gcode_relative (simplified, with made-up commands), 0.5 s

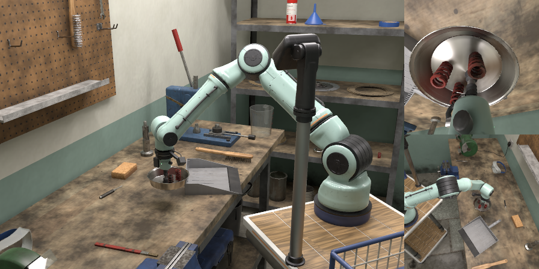R 662 391 88, 0 0 -100, -57 82 1, 0. Camera -756 797 789, 88 -34 -34, -37 -93 -2

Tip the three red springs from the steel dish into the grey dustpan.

G91 G1 X30.2 Y-100.9 Z1.8 A-0.3 B0.1 C19.7 S0.0
